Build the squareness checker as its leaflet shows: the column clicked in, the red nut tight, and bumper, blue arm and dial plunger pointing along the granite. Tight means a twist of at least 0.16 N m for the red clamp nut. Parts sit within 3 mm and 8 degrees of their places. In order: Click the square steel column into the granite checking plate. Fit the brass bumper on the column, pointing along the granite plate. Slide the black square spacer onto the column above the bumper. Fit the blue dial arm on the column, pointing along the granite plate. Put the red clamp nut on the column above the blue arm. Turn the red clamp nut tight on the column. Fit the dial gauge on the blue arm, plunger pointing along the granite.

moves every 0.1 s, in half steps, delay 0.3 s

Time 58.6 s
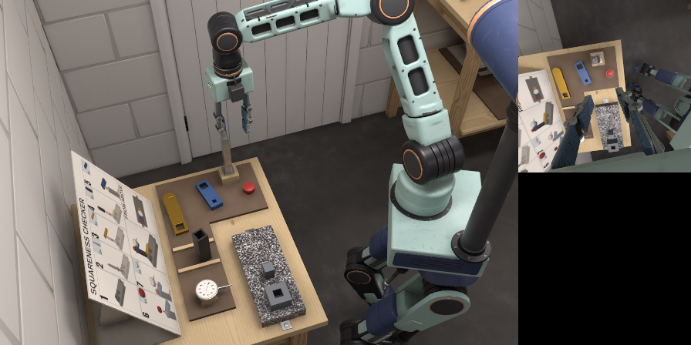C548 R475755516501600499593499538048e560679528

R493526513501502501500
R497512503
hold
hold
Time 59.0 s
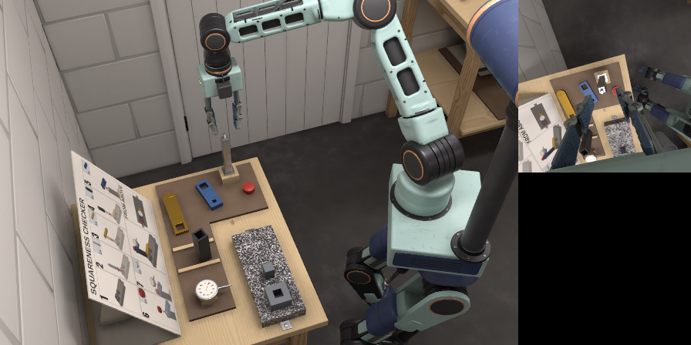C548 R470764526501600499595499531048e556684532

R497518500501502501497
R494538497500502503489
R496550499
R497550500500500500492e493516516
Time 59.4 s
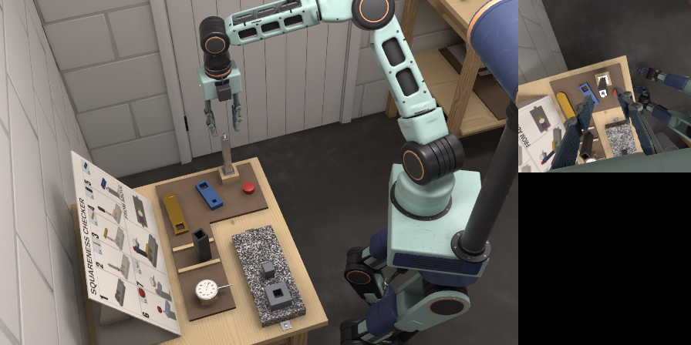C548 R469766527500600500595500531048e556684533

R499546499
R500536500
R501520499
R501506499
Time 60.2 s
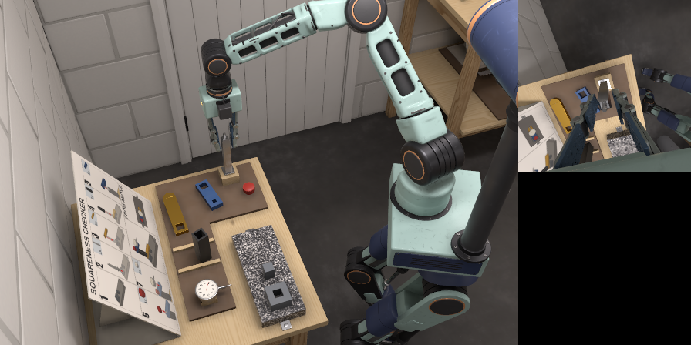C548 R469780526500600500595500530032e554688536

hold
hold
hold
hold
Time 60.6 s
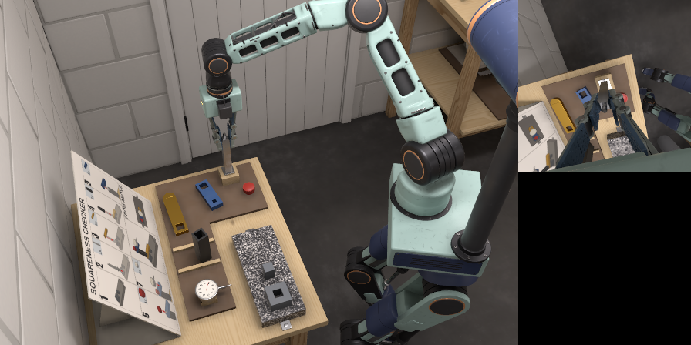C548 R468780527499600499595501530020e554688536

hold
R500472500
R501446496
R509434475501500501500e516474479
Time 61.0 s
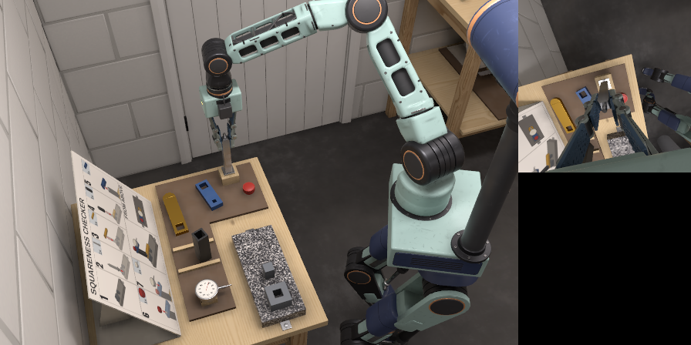C548 R468780527499600499595501530019e554688536

R519440448e519468473
R526450421e520464466
R532466407e519464459
R535478398e517466458
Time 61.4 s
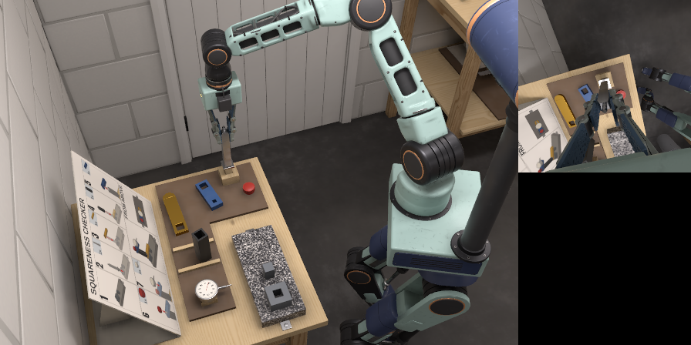C548 R470770523499600500595501530019e557682532

R535482398e514468458
R536484397e512472458
R535486398
R536488397
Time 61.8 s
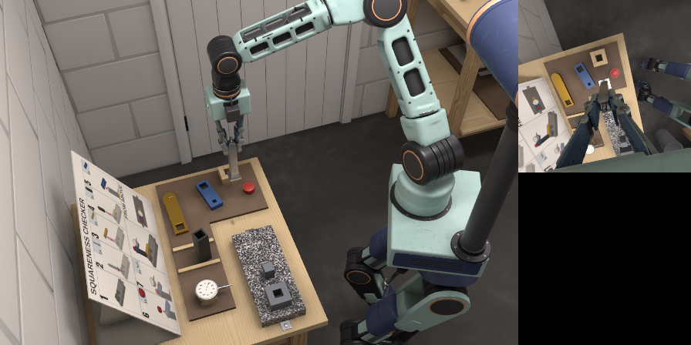C548 R475764505499600500595501530019e561676525

R535488396e503480458
R535490393e499484462
R535492398e497488460
R535494398499498499500e496490459
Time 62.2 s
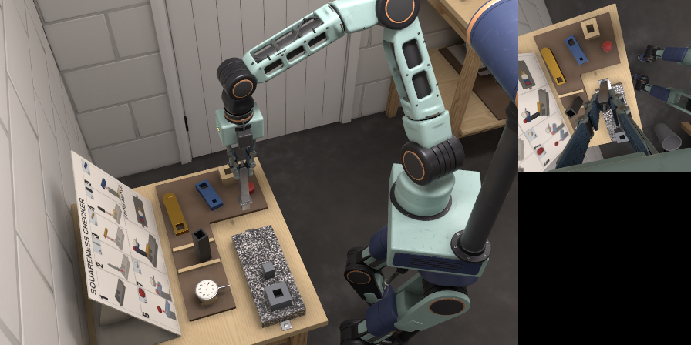C548 R484762480499600500595501530019e563669512

R536494397e492492460
R535496396e487494462
R535500398e482498462
R533504403e478502463
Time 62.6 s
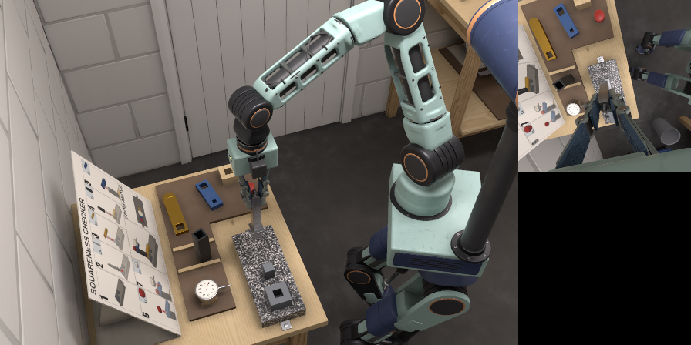C548 R491761460499600500595500530019e562667505

R532506404e473504464
R523510429499500501500e475506474
R514512455e482506484
R507508482e490504493
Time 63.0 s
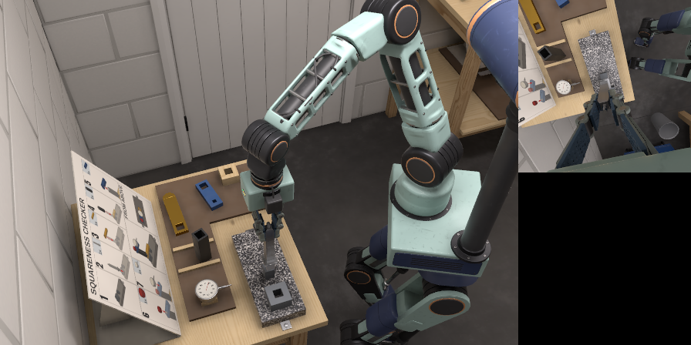C548 R499762437500600501595500531019e558667497

Re499500499
hold
hold
R500506500
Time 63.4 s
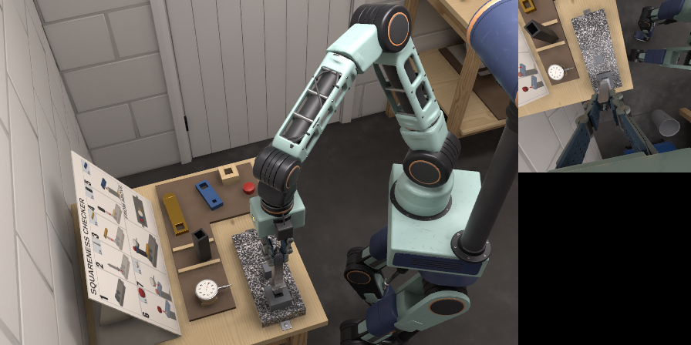C548 R502765426499600500595500531019e554668492

R501516501499500499500
R501522501
R500520503
R500520500
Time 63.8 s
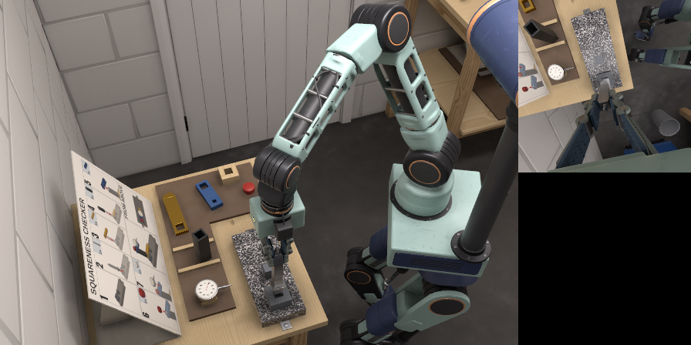C548 R502765426499600500595501531019e554668492

R500520500
R500520500
R500518500
R500516500
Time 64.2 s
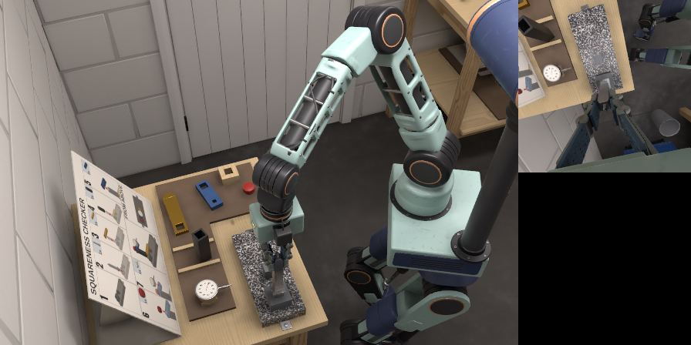C548 R502771426500600500595500531019e551669492

R500514500
R500518500
R500526500
hold
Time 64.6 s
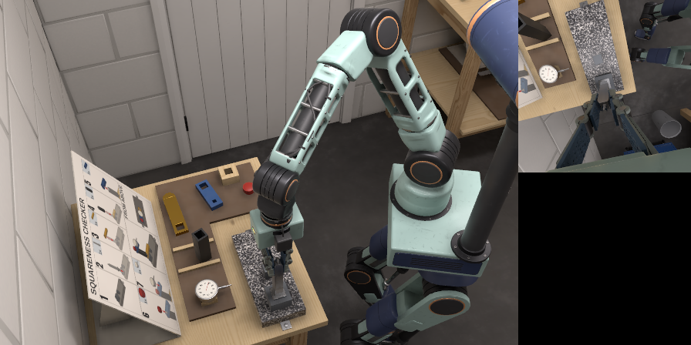C548 R502775426500600499595500531019e549670492

hold
R500516500
R500508500e494506506
R500500500
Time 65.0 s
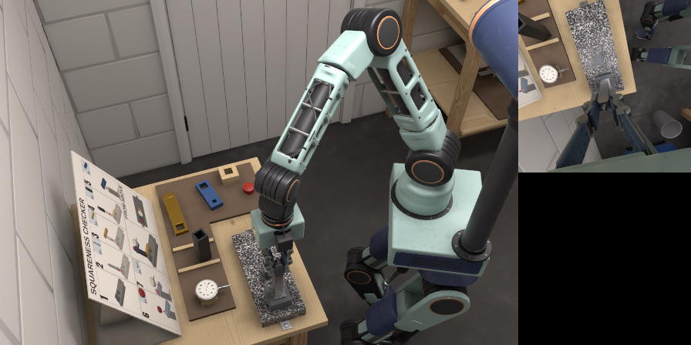C548 R502775426500600499595501531019e549670492

R500492500
R499490499
hold
hold
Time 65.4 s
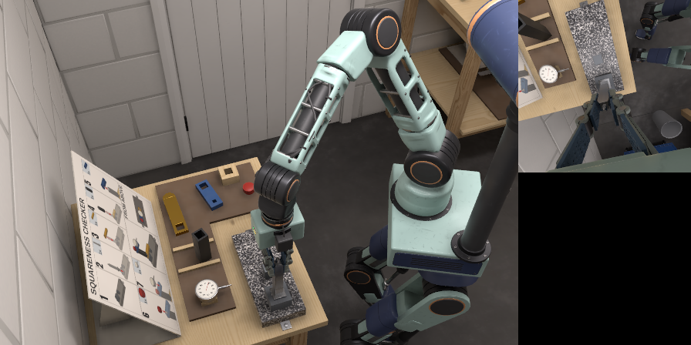C548 R502775426500600499595500531019e549670493

R501496501
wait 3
R500500500500500500517
hold
hold
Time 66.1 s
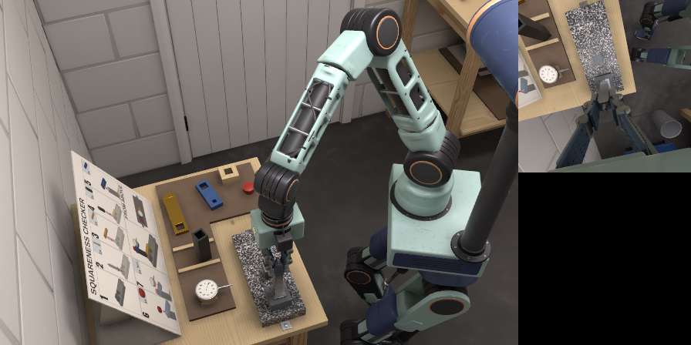C548 R502775426500600499595500531019e549670493

hold
R501500501
hold
hold
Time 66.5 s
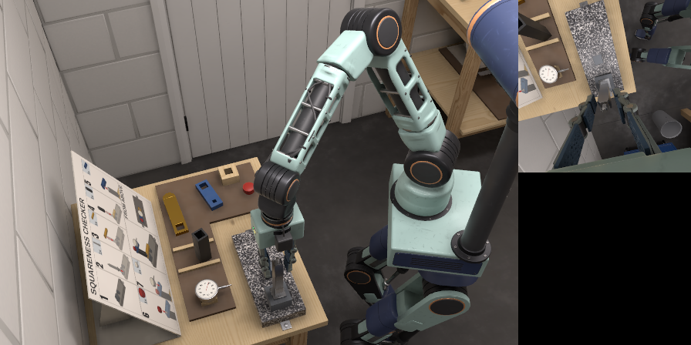C548 R502775426500600499595500531037e549670493

R499472499
R499442499
R499430501e528488503
R491438508500500500503e520494506
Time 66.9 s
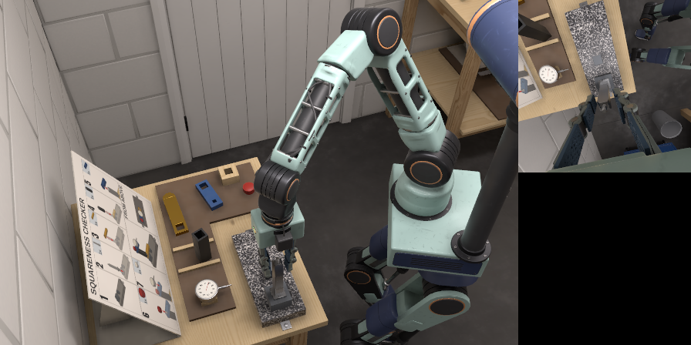C548 R502775426500600499595500531036e550670493

R466462534e501502516
R440490559501498499505e481512527
R426512573e467522532
R423522576500500500504e462526535
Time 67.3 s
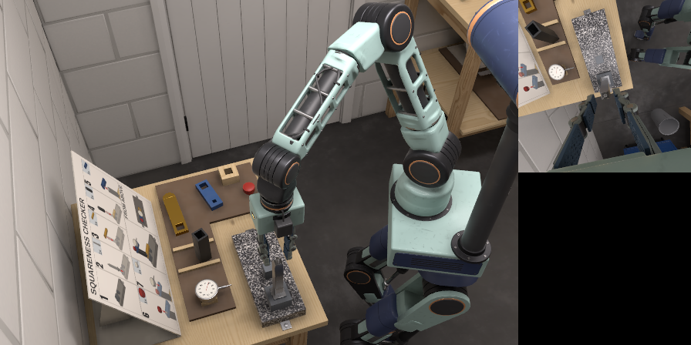C548 R501761427499600499595501531040e555668494

R426524573500498500500e463528534
R426528573500498500503e462532532
R425532572501498501500e460534531
R427532572501498501503e462536529
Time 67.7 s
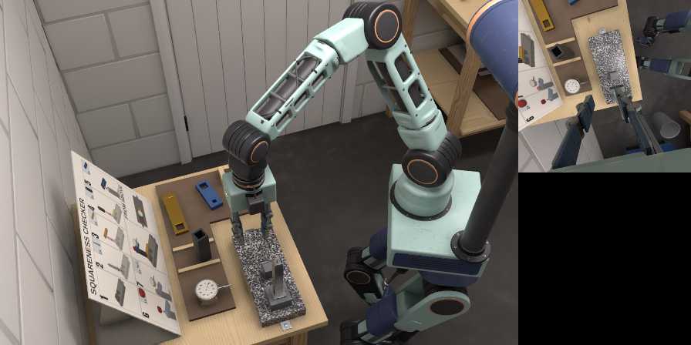C548 R485763443500600499595500532047e547673502

R429534570e462538527
R427536569501498501503e460542525
R429540567
R430544569500498503500
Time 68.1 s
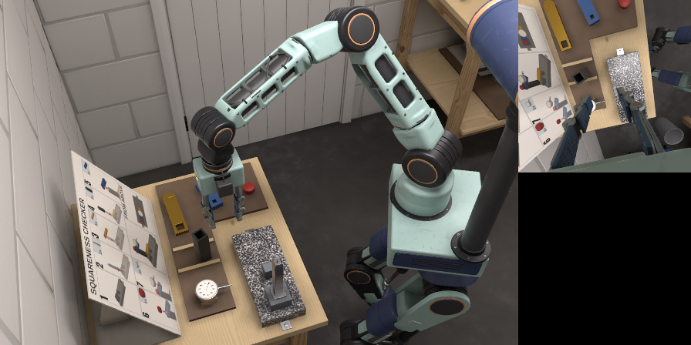C548 R471769457501600499594500533053e540680507

R430546569500496503500
R430548566
R433556563e457562517
R437560559501498501500
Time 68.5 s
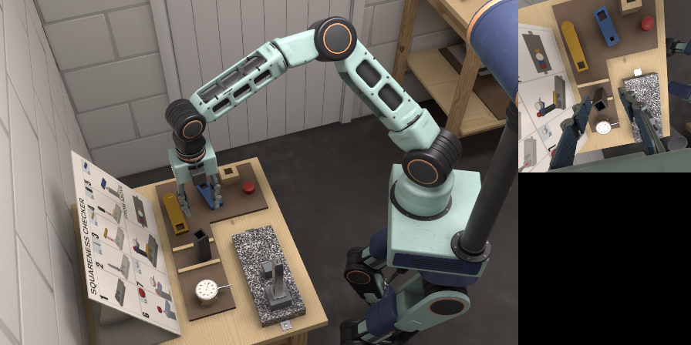C548 R453779475501600499594500535056e529692513

R445568555
R453570541
R470560524
R484544513
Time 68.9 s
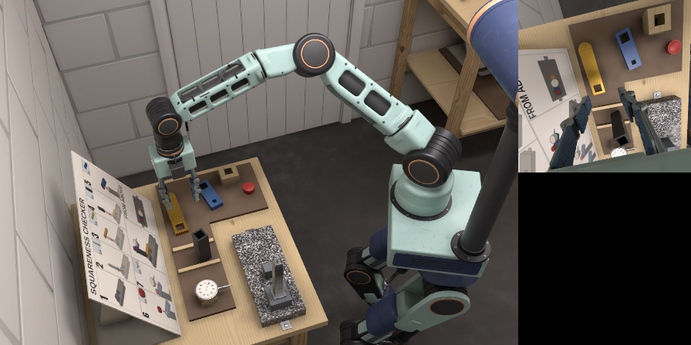C548 R441790487501600499593499536056e522703516

R494522503500498503500
hold
hold
R500500500
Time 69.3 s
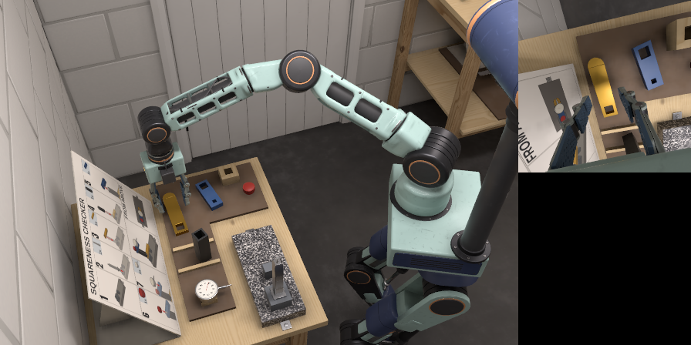C548 R433804494501600499593500537056e516714516

R500504500500500500497
R499518499500502500500
R500534497500502503495e494516508
R500538497
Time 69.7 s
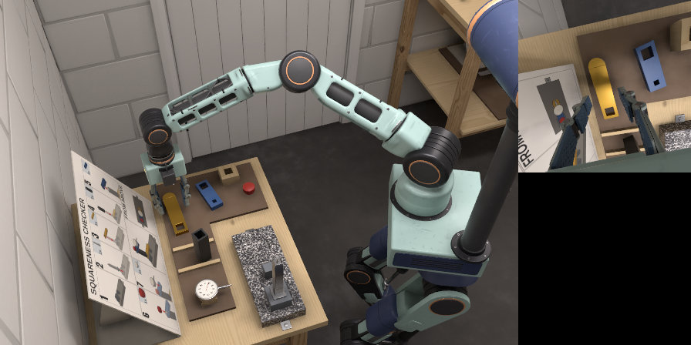C548 R433804493500600499593500537056e516713516

R501534499500500500500
R500518500
R500506500
hold
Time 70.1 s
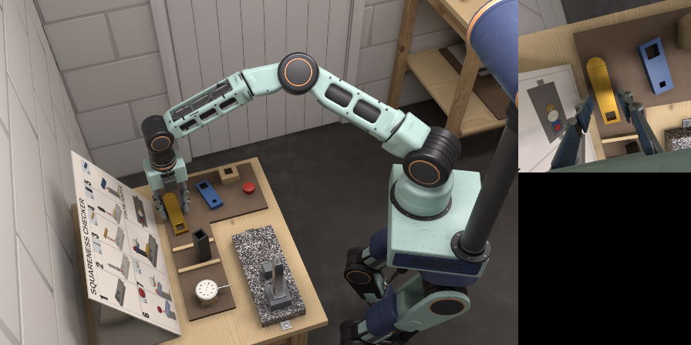C548 R433810493499600499593501536048e516716517

R500500500500500500460
R500500500500500500460
R500500500500500500460
R500500500500500500460
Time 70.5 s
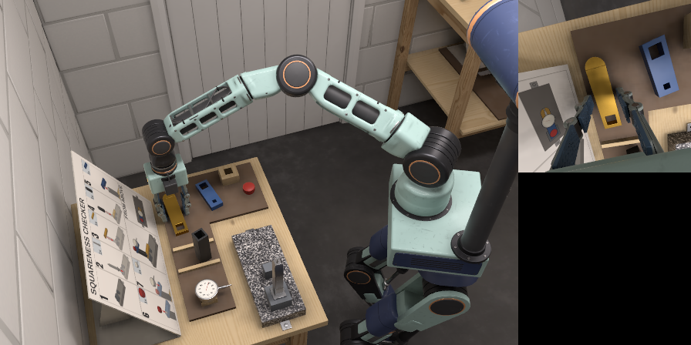C548 R433812493499600499593501537048e515717517

R500500500500500500490
R500500500500500500490
R500500500500500500490
hold
